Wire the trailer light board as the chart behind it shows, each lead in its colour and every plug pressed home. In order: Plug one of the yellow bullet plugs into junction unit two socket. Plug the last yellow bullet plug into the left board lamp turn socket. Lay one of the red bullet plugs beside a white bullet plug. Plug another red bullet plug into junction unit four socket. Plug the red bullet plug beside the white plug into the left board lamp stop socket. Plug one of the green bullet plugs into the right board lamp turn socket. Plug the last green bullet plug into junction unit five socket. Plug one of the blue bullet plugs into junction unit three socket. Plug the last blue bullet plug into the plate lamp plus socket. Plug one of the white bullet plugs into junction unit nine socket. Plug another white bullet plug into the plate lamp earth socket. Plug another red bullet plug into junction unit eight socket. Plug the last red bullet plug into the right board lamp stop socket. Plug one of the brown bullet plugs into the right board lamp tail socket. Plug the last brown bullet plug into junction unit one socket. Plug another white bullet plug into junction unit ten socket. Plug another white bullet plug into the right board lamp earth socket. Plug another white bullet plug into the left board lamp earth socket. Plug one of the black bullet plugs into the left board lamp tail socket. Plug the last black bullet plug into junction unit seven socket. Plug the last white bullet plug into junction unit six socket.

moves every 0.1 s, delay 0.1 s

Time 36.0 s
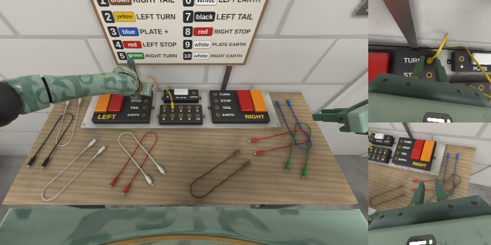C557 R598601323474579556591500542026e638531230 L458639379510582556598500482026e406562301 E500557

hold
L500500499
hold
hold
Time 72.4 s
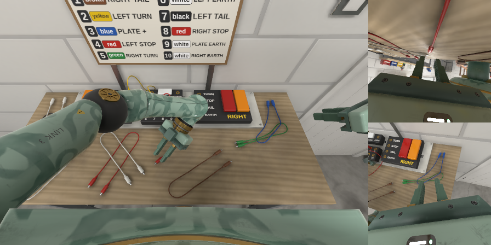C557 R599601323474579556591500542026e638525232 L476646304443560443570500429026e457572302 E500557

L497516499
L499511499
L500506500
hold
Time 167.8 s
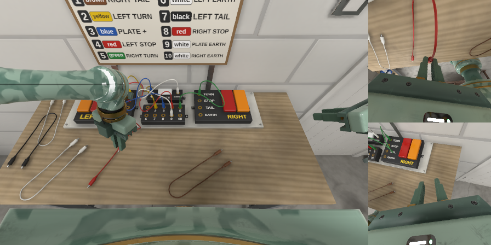C557 R598601323474579556591500542026e637523233 L450622306489596476589499454011e391549295 E500557

L521493532517501491500
L521493533517501491500
L521493533517501491500
L521492532517501491500
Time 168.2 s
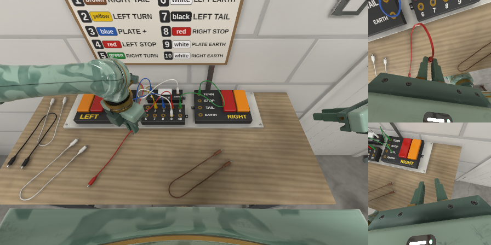C557 R598601323474579556591500542026e637523233 L461618323504600504588499452011e392551295 E500557

L522492533517500491500
L523494535517500491500
L524498537518501491500
L524510537518501491500
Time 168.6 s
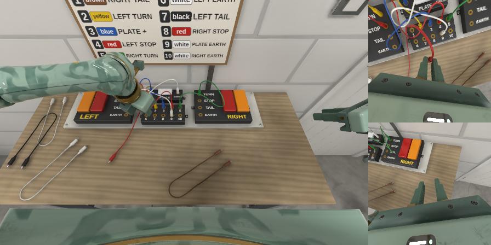C557 R598601323474579556591500542026e637523233 L470616336516595526587499451011e393554296 E500557

L522522534517501491500
L514533523514501492500
L506539511510500495500
L501532503505500497500
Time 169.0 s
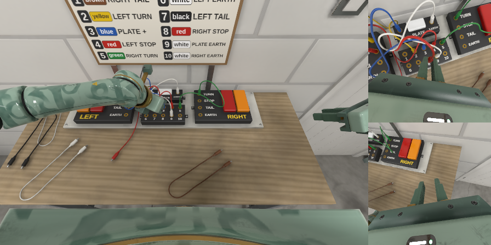C557 R598601323474579556591500542026e637523233 L478628349527584547587500450011e398568293 E500557

L499522499502500499500
L499512499
L500505499
L500502499
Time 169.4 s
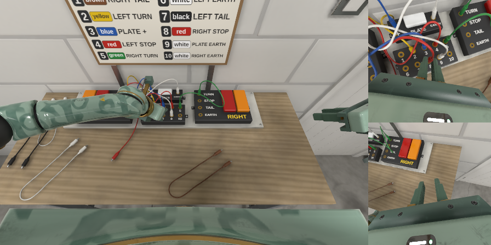C557 R598601323474579556591500542026e637523233 L478634349528583548587500450011e399572292 E500557

hold
hold
hold
L500504499
L501507499
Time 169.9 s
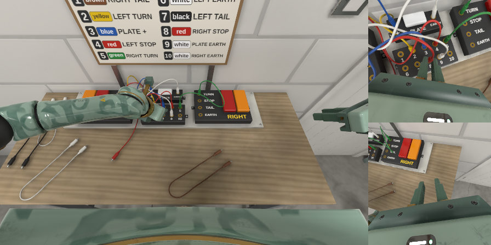C557 R598601323474579556591500542026e637523233 L478635349528583548587500450011e399572291 E500557

L500508500
L499508500
L500510500
L500513499
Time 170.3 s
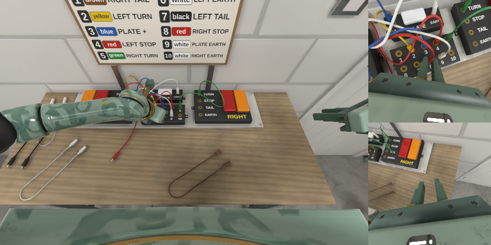C557 R598601323474579556591500542026e637523233 L479638349528583548586500450011e400573291 E500557

L500516499
L499518499
L499515499
hold
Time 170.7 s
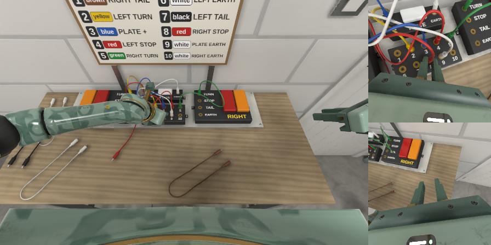C557 R598601323474579556591500542026e637523234 L479640350529581550586500450011e400575291 E500557

hold
L499507499
L499500499
L500498499
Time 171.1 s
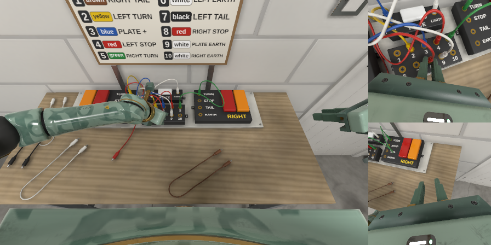C557 R598601323474579556591500542026e637523234 L479640349529582549586499450011e400575290 E500557

hold
hold
hold
L500498499500500500515
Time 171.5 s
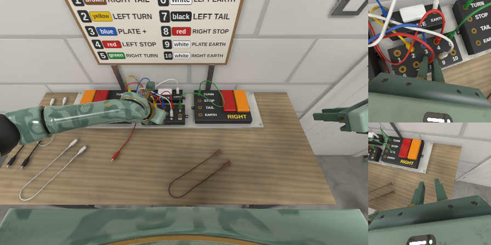C557 R598601323474579556591500542026e637523233 L479640349528583548587500450011e400575291 E500557

hold
L499499499
hold
hold
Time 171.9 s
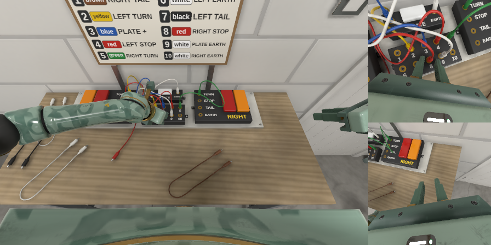C557 R598601323474579556591500542026e637523233 L479640349528583548587500450026e400575291 E500557

hold
hold
L497488494
L494476489
L490469484497500501500
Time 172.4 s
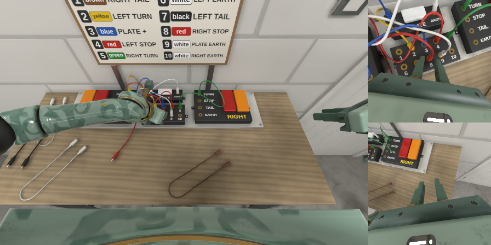C557 R598601323474579556591500542026e637523233 L477635346528583548587500450026e397572290 E500557

L487467481494500503500
L486472481490500505500
L486481481486500508500
L486488482484500509500
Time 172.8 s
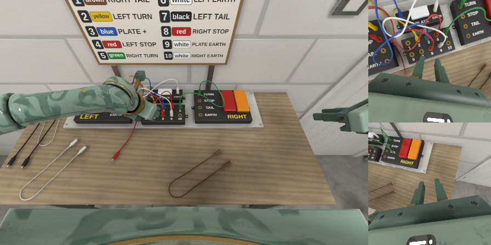C557 R598601323474579556591500542026e637523234 L471623338521591536587500450026e392563291 E500557

L485492482484500509500
L484495483484499509500
L485498484484499509500
L485500484483500509500
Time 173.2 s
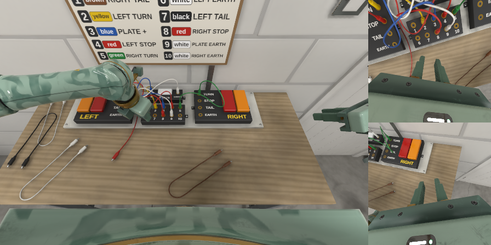C557 R598601323474579556591500542026e637523233 L464621331508599514587500451026e393556295 E500557

L485502485483500509500
L484503486484500509500
L485504486484500509500
L485505487484499509500
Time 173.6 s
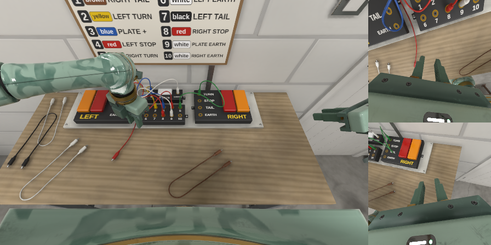C557 R598601323474579556591500542026e637523233 L457622325495599490587499451026e396553298 E500557

L486505488484499508500
L486505487484500508500
L486505488485500509500
L486506488485500509500
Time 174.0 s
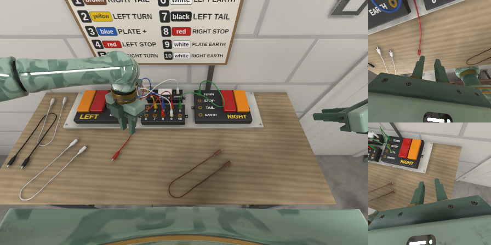C557 R598601323474579556591500542026e637523233 L452624320484594469588499452026e400552300 E500557

L486506488484500509500
L486507488485499509500
L486508488485499509500
L485510488484500508500
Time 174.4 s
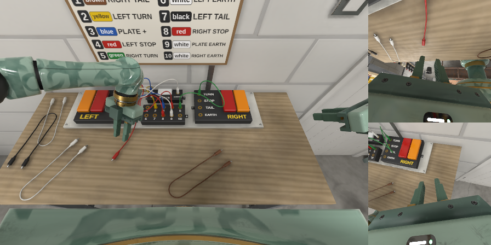C557 R598601323474579556591500542026e637523233 L445628314471579446588500453026e408553304 E500557

L486512488484500508500
L488515489485500508500
L490517492487500508500
L493518494492500505500
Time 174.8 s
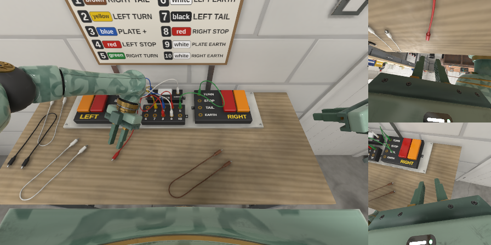C557 R598601323474579556591500542026e637523233 L439634310463560429588500453026e418559306 E500557

L496515497497500502500
L498509498
L499504499
hold
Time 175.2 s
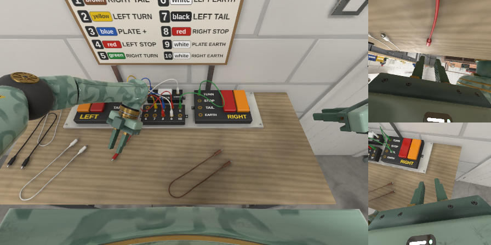C557 R598601323474579556591500542026e637523233 L438639309462557427588500453026e420563306 E500557

hold
hold
L495510499503500499500
L490521498506499497500
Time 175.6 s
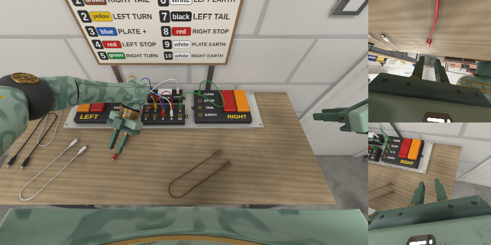C557 R598601323474579556591500542026e637523233 L437641309462559429588500453026e419564305 E500557

L491524497505499497500
L494521498504500498500
L498516499502500499500
L500511499
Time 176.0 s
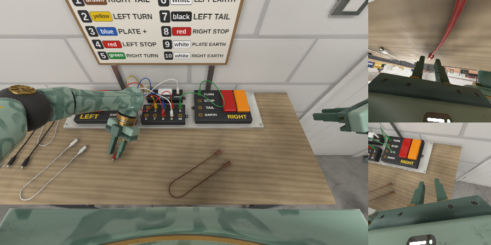C557 R598601323474579556591500542026e637523233 L434650308465564432589500454026e417570302 E500557

L500505500
hold
hold
L500503500501500499474
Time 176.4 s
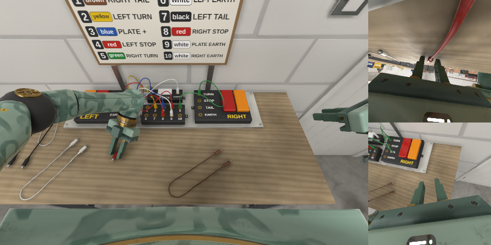C557 R598601323474579556591500542026e637523234 L434650308464563431589500454026e418570302 E500557

L500502500
L500502499
hold
hold
hold
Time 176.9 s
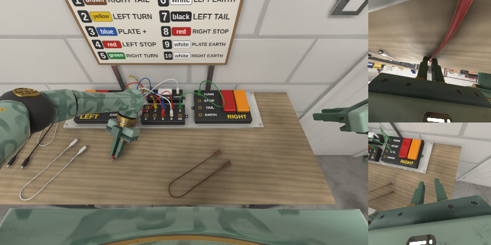C557 R598601323474579556591500542026e637523234 L434650308464564432589500454011e417570302 E500557

hold
L501487499
L501472499502500499500
L501459501505499498500
L503452502509498497500
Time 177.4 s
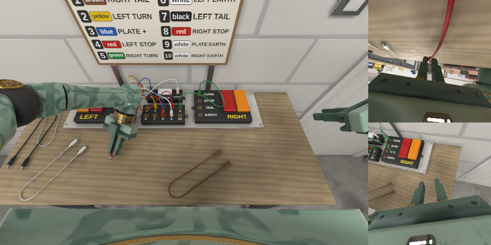C558 R598601323474579556591500542026e637523233 L435643308465566434589501454011e413565302 E500557

L510450507512497496500
L518454513514497495500
L528464520516497495500
L535476524516497494500
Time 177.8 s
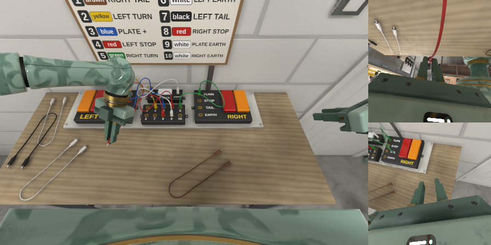C557 R598601323474579556591500542026e637523234 L442621314474583450591504459011e403546303 E500557

L539486527516497494500e511496506
L540493528517497494500
L539497527518497494500
L537498527518497494500
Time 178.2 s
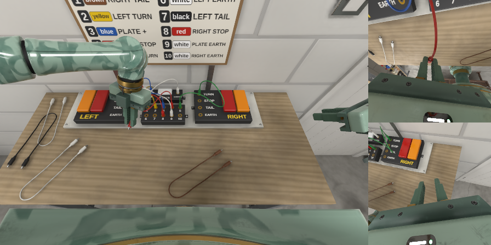C557 R598601323474579556591500542026e637523233 L460617326483594472593506464011e409545306 E500557

L537498527518497493500
L537498527518497493500
L537498527518497494500
L536497527518497494500
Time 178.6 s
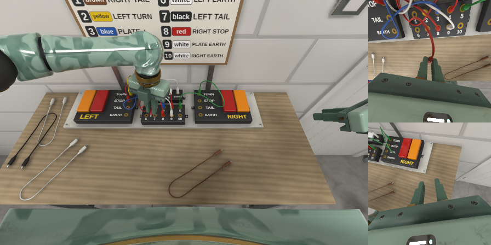C557 R598601323474579556591500542026e637523233 L476616338493600497595506470011e416546309 E500557

L537497528518497494500
L538497528518497494500
L539496529519497494500
L540496530519497494500
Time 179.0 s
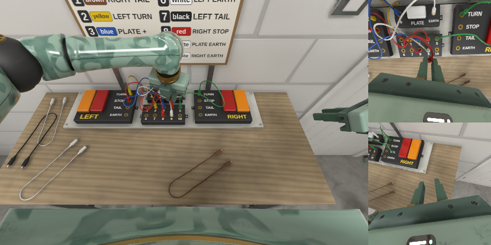C557 R598601323474579556591500542026e637523233 L493614351501597524597505476011e426548311 E500557

L542498530518497494500
L543503531518498494500
L539515528517498494500
L532528523515498495500
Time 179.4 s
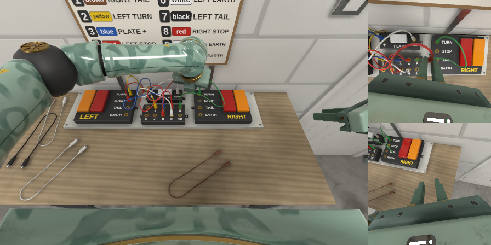C557 R598601323474579556591500542026e637523233 L511616364508588547598502480011e441554311 E500557

L520537516512498496500
L508539507509499497500
L502532502
L499522500
